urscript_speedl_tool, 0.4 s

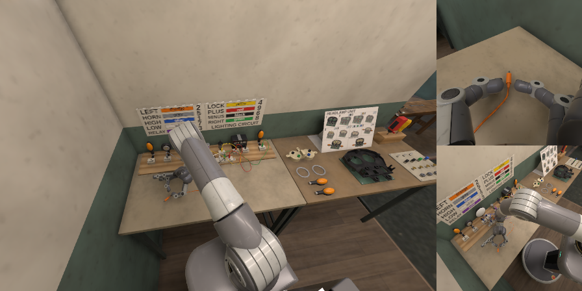R -276 846 457, -62 50 -61, -75 -16 64, 16, tips 0 -21 158, 30 125 156, 0 18 160, -30 119 162. Base. Camera 890, 0 71 71, 100 0 0

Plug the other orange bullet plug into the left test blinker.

speedl(in_tool([-0.020, 0.006, 0.068, -0.01, 0.01, -0.01]), a=5)
rq_move(229)
set_thumb([0.000, 0.000, 0.000])
set_index([0.000, 0.000, 0.000])
set_middle([0.000, 0.000, 0.000])
set_ring([0.000, -0.003, 0.003])
set_base([0.000, 0.000, 0.000])
